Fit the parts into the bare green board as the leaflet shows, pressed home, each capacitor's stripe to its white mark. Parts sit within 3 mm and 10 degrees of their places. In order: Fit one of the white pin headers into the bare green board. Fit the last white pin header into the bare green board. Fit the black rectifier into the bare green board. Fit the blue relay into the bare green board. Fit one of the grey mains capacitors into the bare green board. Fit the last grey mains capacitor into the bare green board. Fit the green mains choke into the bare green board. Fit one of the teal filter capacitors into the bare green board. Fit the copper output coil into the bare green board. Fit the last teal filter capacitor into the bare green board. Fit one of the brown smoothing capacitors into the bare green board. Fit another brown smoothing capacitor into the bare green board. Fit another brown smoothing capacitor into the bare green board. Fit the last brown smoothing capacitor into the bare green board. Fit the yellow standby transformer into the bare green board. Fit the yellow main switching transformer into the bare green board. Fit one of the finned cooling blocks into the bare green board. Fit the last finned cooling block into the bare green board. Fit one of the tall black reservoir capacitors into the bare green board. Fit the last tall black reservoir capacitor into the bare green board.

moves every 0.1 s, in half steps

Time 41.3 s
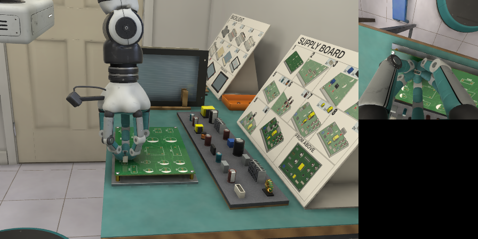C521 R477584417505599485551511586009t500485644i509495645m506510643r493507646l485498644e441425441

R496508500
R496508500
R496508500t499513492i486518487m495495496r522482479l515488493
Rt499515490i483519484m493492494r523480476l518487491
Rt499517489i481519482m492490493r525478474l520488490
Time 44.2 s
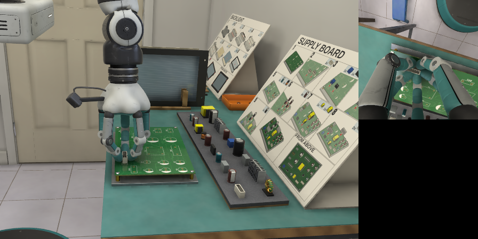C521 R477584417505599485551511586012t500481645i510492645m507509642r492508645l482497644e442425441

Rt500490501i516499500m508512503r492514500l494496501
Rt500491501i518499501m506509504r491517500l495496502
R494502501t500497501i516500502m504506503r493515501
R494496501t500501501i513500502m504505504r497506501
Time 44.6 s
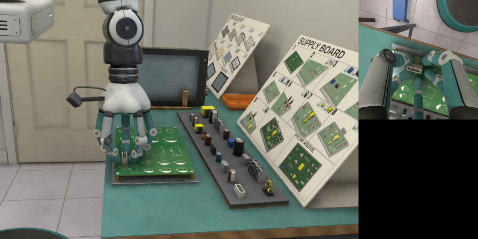C521 R477584417505599485551511586038t500471646i527492645m512518644r482525645l476493646e441425441

R496490500t500503501i509500503m504506504r501499502l499499501
R497488497503498501500i499500502m504505503r502496501
R498488495508496503500i494500500m501501500r502496500
R498488495513496505500i492500500
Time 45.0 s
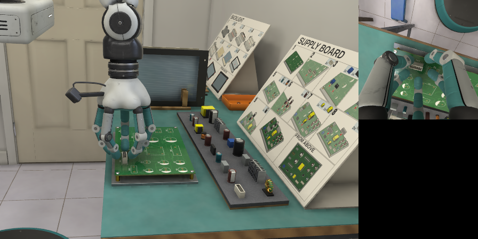C521 R477581417504599488549508587038t500474647i529492647m516522647r484522647l476492646e439423441

R499490492516496506500t500503500i497500499m496495499r502498500l503501500
R499492487519494507500t500505500i496501500r503496500l505501500
R501494488517494503500t500505500i495502500m497495500
Rt500505500i495501500m497495500r503496500l505501500
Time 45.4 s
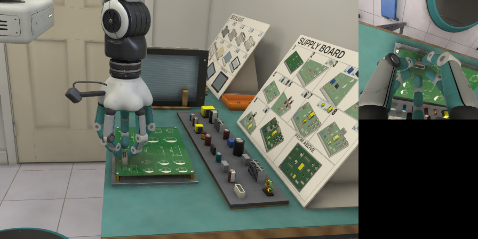C521 R477579415500600499546501589029t500478647i524492647m513518647r486519647l479493647e437423437

R497504499503498501500t500505500i495502500m497496500r503496500l505502500
R496508502t500505500i495502500m497495500r503496500l505502500
R498512501t500505500i495502500m496495500r503496500l505502500
R497516499t500505500i494502500m496495500r503496500l505502500
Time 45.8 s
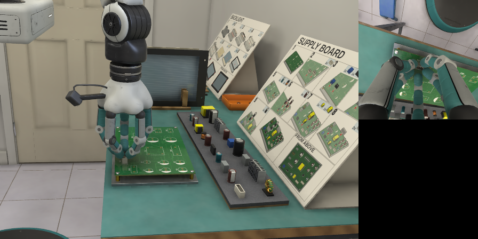C521 R477581415500600500546500589016t500485647i518495647m509512647r490514647l485495647e438424436

R497518499t500505500i494501500m496495500r503495500l505502500
R497518499t500505500i494501500m496495500r503495500l501500500
R498520496t500501500i494502500m497495500r503495500
Rt500500499i494502500m497495500r504495500
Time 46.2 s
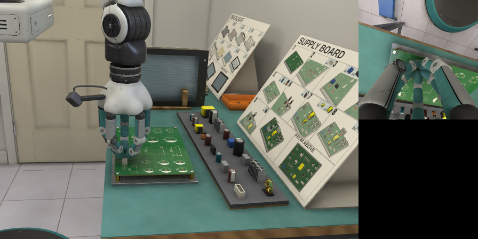C521 R477581416500600501545499589009t500487648i512496648m507510647r492510648l485496648e439425436

R498516495i494502499m496495500r504495499
R498510495i492503501m496494501r505493501l501500499
R499502492t500500499i503500499m502503499r499503499l502500499
R499492492t500496499i507499497m505507497r496507497l498499499
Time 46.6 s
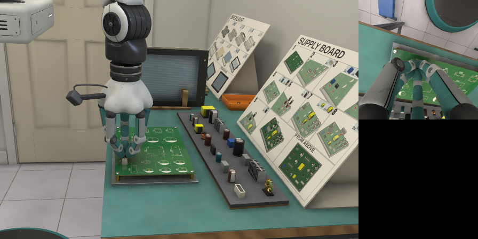C521 R477580415500600501546499589009t500486647i510496649m507510649r494508649l486495647e438424436

R498482495t500501499i503500496m502504496r499504496l502500499
R495468498t500498500i505498499m502503498r497505499l498499500
R495462494t500495500i507498500m503504500r496506500l495499500
R495462478t500491500i509497500m505507501r494508500l491497500
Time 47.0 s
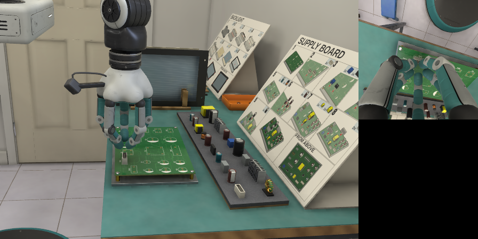C521 R477575414500600500546500589017t500483647i515495647m510514646r491513646l484495647e434421438

R496472476t500489500i511497500m506508501r493509500l489497500
R498488486t500489500i512496500m507509501r493510500l489496500
Rt500489500i512496500m507510500r493510500l489496500
Rt500489500i512496500m507510500r493510500l489496500
